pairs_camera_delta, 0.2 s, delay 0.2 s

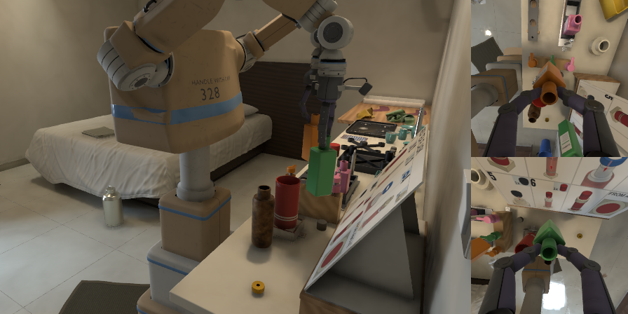R 210 -41 758, -1 94 34, -42 30 -85, 19, tips 0 -19 145, 0 17 145. L 245 -119 982, -2 94 33, 92 14 -35, 19, tips 0 18 145, 0 -18 146. Base. Camera 544, 1 -94 -33

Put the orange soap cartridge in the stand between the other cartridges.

R: position x=+1 y=-1 z=+1 rotation rx=-0.1 ry=+0.0 rz=+0.0 grip=-15 thumb thumb_x=+0 thumb_y=+19 thumb_z=-8 index index_x=+0 index_y=-29 index_z=-14 | L: position x=+1 y=-1 z=+1 grip=-14 thumb thumb_x=+0 thumb_y=-20 thumb_z=-9 index index_x=+0 index_y=+30 index_z=-15 | base forward=+15 left=+120 turn_left=+3.7
